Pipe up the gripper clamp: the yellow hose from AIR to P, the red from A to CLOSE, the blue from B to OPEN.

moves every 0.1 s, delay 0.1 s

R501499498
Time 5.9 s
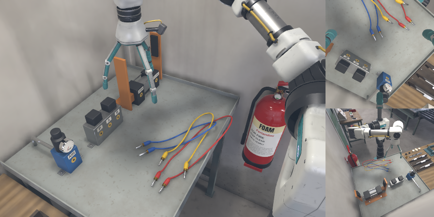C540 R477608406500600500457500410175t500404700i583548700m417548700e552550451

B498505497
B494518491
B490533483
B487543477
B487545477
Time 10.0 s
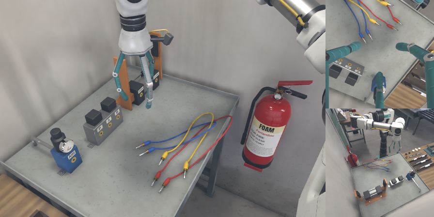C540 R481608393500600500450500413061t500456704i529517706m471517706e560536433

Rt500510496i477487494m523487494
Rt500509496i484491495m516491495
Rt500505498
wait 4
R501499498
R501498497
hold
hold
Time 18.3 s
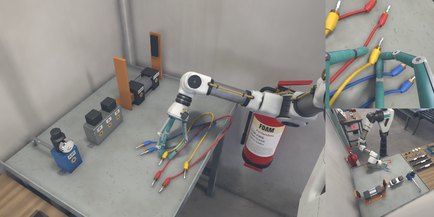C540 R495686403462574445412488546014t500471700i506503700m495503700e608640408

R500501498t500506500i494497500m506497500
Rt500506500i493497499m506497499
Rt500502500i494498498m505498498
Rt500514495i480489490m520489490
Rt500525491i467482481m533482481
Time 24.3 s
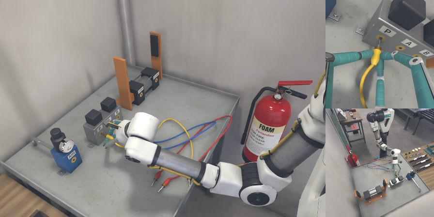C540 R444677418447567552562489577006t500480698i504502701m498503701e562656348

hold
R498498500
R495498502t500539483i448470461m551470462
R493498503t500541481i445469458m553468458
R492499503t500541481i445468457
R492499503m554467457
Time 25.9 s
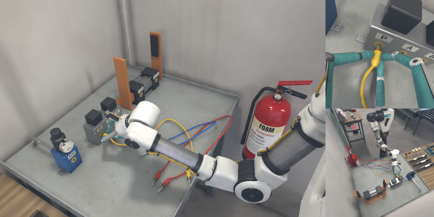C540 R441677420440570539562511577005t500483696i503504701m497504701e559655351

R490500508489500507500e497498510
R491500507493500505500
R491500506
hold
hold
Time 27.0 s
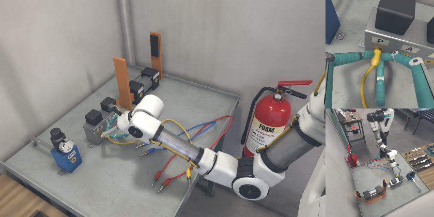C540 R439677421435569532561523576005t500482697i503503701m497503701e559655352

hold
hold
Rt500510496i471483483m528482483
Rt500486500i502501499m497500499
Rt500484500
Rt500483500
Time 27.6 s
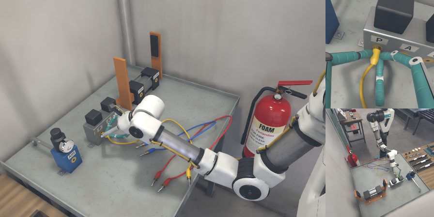C540 R439678422435569532562523575008t500477696i505501701m497501700e560655352

Rt500496501
Rt500504502
Rt500507502
hold
Rt500501501
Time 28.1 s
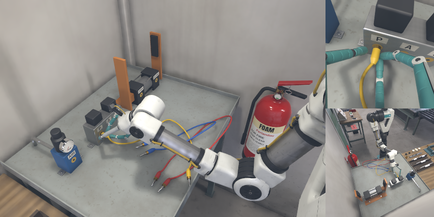C540 R440678421435569532561523576017t500469699i506503700m494503700e560655352

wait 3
R503495498
R506490496
R512483493
R517478491m501499499
R524476489500499500500m502498498
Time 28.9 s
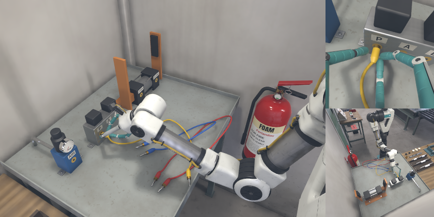C540 R442675420435569532561523576017t500469699i506504700m494504700e561655350

R529478488500496499500m501499499e518506500
R534482489501489499500
R537485490503481498500m500501501
R539488491504473498500
R539490491504468498500
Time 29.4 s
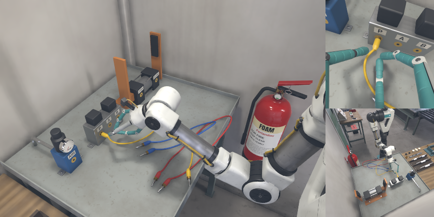C540 R454667416432569525552521583017t500469699i506504700m494503699e572659354

R539491491505466498500
R539493491505465498500
R539493491505464499500
R539494491505464499500
R539494492505464500500
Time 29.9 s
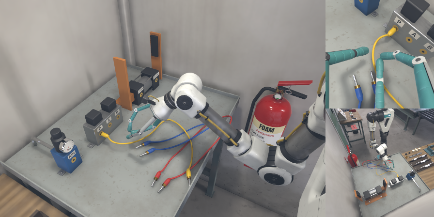C540 R469665411429571498510513599017t500469699i506504700m494504700e589659372

R539495492505464501500
R539495492504464501500
R538496491504465502500
R538496491504465502500
R537497491504465502500
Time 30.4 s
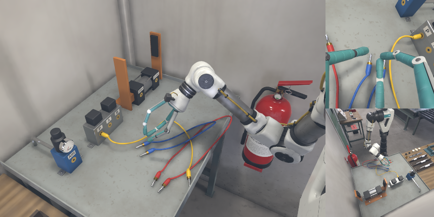C540 R485664407436571470462506592017t500469699i506504700m494504700e602653387

R537497491504465503500
R536498491504464503500e522476538
R536499490503464504500e523472541
R536499490503465504500e524467544
R536500489502465504500e524462544
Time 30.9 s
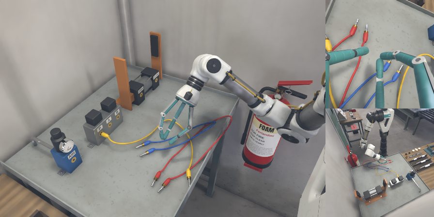C540 R500664402454571447423498564017t500469699i506504700m494504700e611644402

R535502488502465504500e521460543
R532507487502465505500e514463538
R528512486501466505500e506468532
R519517486501469505500e495479523
R510519487500473504500e487486517
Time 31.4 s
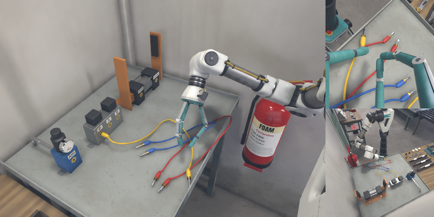C540 R514666397476571433404492526017t500469699i506504700m494504700e616633415

R504518489500481503500e487491512
R501514492500488501500e491492509
Re497494506
R501503497
hold
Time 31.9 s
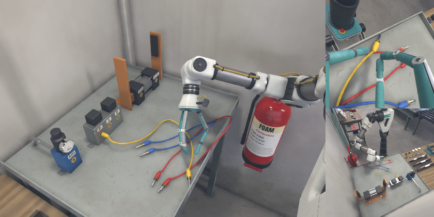C540 R517672393492570429401488500017t500469699i506504700m494504700e612628420

hold
R500499498
hold
R500501495501500500500
R499504490502500500500
R497508483503499500500
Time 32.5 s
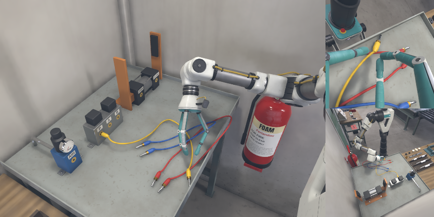C540 R517673392492570430401488500017t500469699i506504700m494504700e612628420

R496511477504498500500
R495514474505498500500
R495516472505498500500
R496518475505498501500
R497520480504499501500
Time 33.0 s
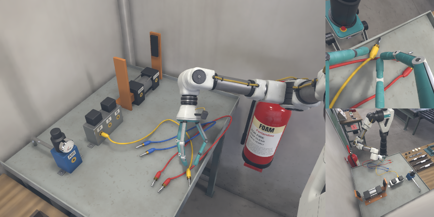C540 R516679383494574434401488496017t500469699i506504700m494504700e611632417

R498519486
R499515491
R500510495501500500500
R500505497
hold
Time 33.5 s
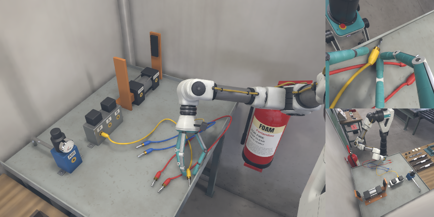C540 R515685380494576435401488496017t500469699i506504700m495503700e611634414

hold
hold
R500501499t500505500i494497499m504497500
hold
R501502499t500505500i494497499m504497500
R501502499t500505500i493497499m504497500
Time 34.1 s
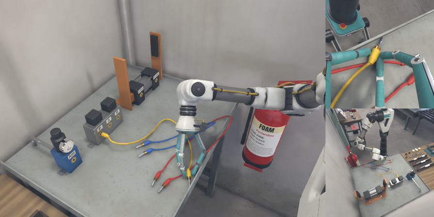C540 R515686380493576435401488496011t500474699i506502701m497502700e611634414

Ri492497499m504497500
Rt500505499i488495495m508495497
Rt500517494i473487486m522486488
Rt500529489i460480476m534479478
Rt500531489i457478474m537477476
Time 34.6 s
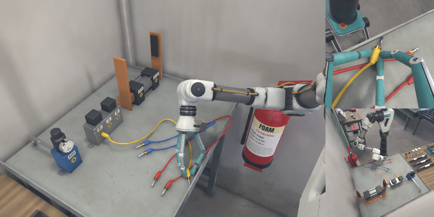C540 R515686380493576435401488496007t500478698i506501701m499502700e611634414

Rt500529489
hold
hold
R501497498t500528490
R500491498
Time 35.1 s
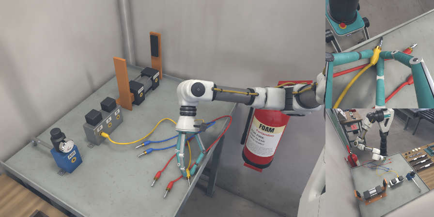C540 R515686380493576435401488496006t500480698i506501701m499502699e611634414

R499482498500501500500i458478474
R497472498500503500500
R495463497499511500500
R490458496499519500500e515495502
R482460496498527500500e517499496
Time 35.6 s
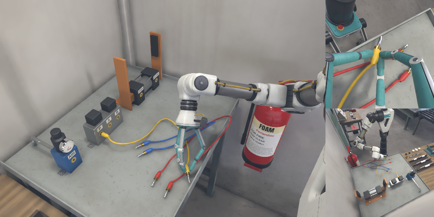C540 R513676380487576436401488506006t500480698i506500701m500502699e613632416

R473465494498531500500
R464474492498534501500m536477476
R459481491498535501500
R456488490498535502500
R454491490498535502500
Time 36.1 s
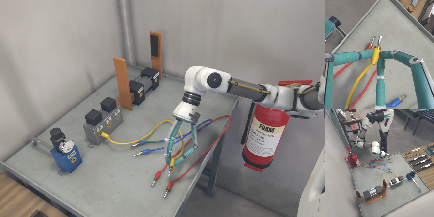C540 R498666378460574446413489548006t500480698i506500701m500502699e614637411

R453494489498535502500e485532464
R452495488498535502500e479535457
R452497488499536502500
R452498488499536503500
R452499488500536503500
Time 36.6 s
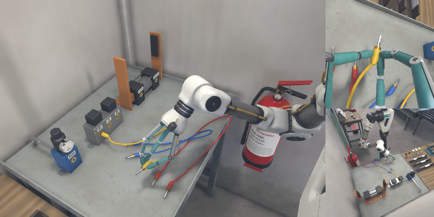C540 R477665376438572469446489583006t500480698i506500701m500502699e605650394

R452501489500536503500
R451502490500536502500
R450503491500536502500
R450505492501535502500
R450508494501535503500
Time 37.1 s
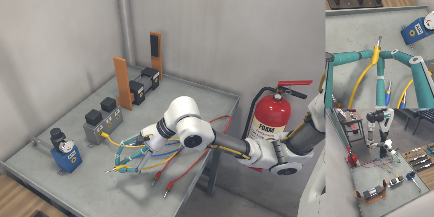C540 R456666375429570501491489599006t500480698i506500701m500502699e587659368

R452512499501535503500e452501439
R454517503501536502500e453496445
R458520507502535502500
R461521510502532502500
R466518511502526502500
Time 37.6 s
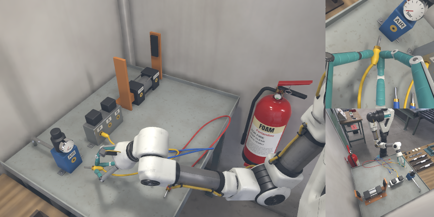C540 R439672379436568535538489592007t500480698i507500701m501502699e568658347

R471514511502520501500
R478509509
R484505507501506501500
hold
hold
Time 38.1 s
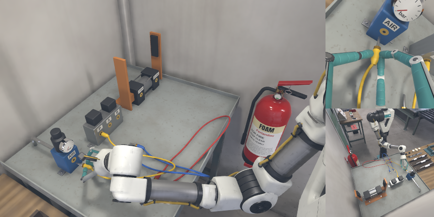C540 R430676383442567547554488584007t500480698i507500701m501502699e558654342

R499499500
hold
hold
hold
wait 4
R500499499500501500500
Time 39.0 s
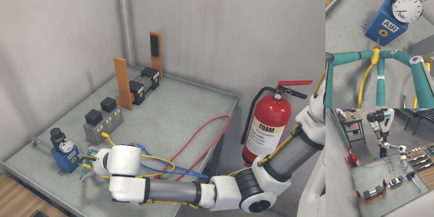C540 R430676384442567547554488584007t500480698i507500701m501502699e558654342

R499499498500503500500
R498499498501505500500e494497503
R497499497501506501500e493497506
R497499497501507501500e493497508
R497499498501507501500
R498499498501507501500e492496503
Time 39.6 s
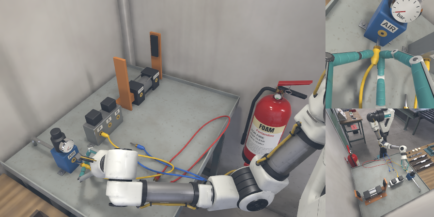C540 R429677384444566550559488580007t500480698i507500701m501502699e556653343

R498498498501507501500
R498499498500506501500
R497499499500504501500
R496499500
R495499501
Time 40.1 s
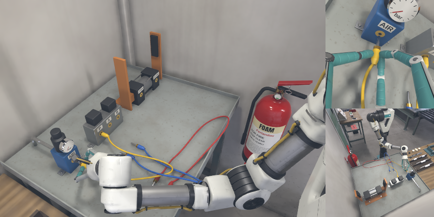C540 R428677384448565556566488575007t500480697i507500701m501502699e553652343

R495498502
R495499502
R496498501
hold
R499499499
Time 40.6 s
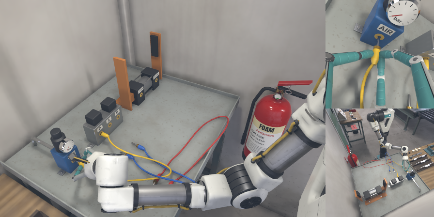C540 R426676385448565556566489574007t500480697i507500701m501502699e551651344

hold
hold
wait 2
R498499500
R497499501
R495499502
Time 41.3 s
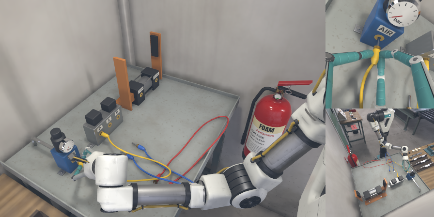C540 R426677385448565556566489574007t500480697i507500701m501502699e551651344

R494499502
R494499502
R493498503
R493498503
R493498503
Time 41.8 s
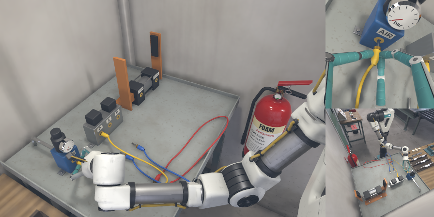C540 R424677386448565556566489574007t500481697i507500701m501503699e549650344

R496499502
R500499500
hold
hold
R500499499
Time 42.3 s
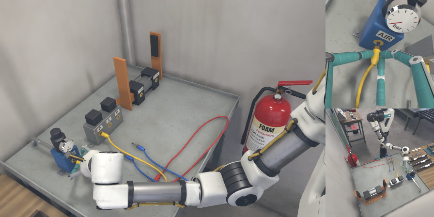C540 R423677387448565556566489574007t500480697i507500701m501503699e548649345

hold
hold
Rt500488500i499503498m493501500
Rt500489500
Rt500489500
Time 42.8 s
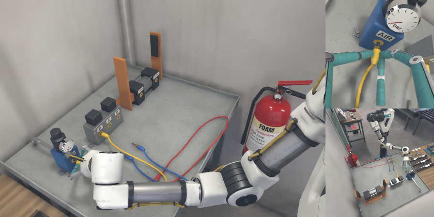C540 R423676387448565556566489574008t500479697i507500701m500503699e549649345

Rt500494501
Rt500501501m499498500
Rt500504501i499500500m499496500
Rt500504500m499495500
Rt500502500m500494500
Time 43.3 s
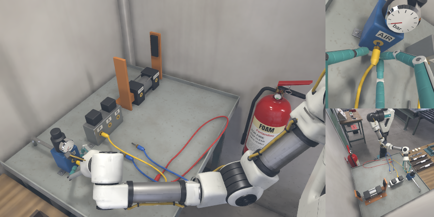C540 R423676387448565556566489574016t500471698i506503699m494504700e548649345

Rm501494500
hold
Rm502495499
Rm502496498
Rm502497497
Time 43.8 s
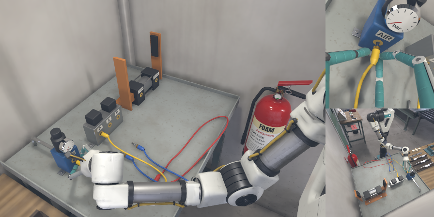C540 R423676387448565556566489574014t500472698i506503700m494502700e549649345

Rm501499497
R500499499500499500500m500499497
R500498500500496499500m500499498
R501498501500493499500m500499500
R502497501499492498500m500498502
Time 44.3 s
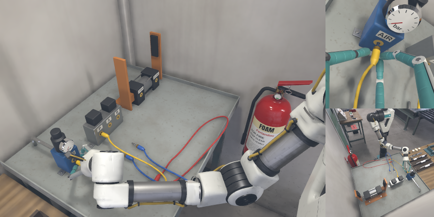C540 R423677387447565554563488576015t500472698i506503700m494504698e549650345

R501497500499493499500m503497502
R501498499500495499500m504496502
hold
Rm504498500
Rm503499497
